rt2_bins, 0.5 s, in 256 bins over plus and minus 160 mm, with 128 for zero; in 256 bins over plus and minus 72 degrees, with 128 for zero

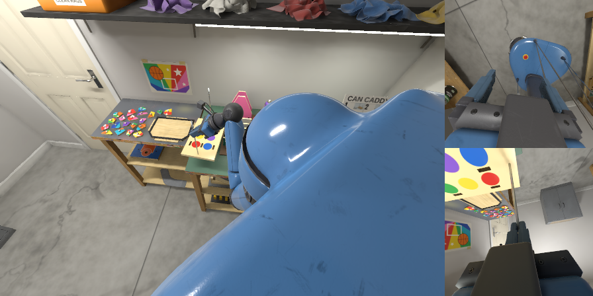R 484 -370 1133, 69 33 -65, -43 90 0, 5. L 172 220 791, 0 0 -100, 5 -100 0, 94. Base. Head -52 52. Camera 78 -60 1655, 38 -49 -79, -79 -62 0

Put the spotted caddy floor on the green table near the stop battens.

0 124 136 73 128 129 136 255 128 128 128 128 128 128 0 128 128 128 128 128
